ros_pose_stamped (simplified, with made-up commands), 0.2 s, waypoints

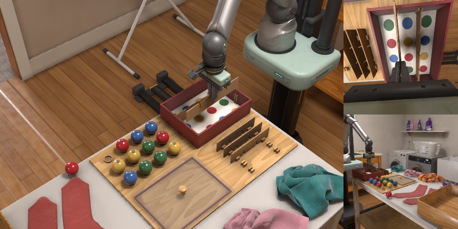R 475 92 132, -4 0 -100, 0 -100 0, 2. Base. Camera 1362 921 1275, -45 -53 -72, -76 65 -1
pose: {position: {x: 0.4746, y: 0.0915, z: 0.1324}, orientation: {x: -1.000, y: -0.001, z: 0.022, w: 0.001}}
gripper: {position: 0.0021}
base: {forward: 0.0000, left: 0.0000, turn_left: 0.000}

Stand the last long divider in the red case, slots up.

pose: {position: {x: 0.4754, y: 0.0923, z: 0.1254}, orientation: {x: -1.000, y: -0.001, z: 0.020, w: 0.000}}
gripper: {position: 0.0001}
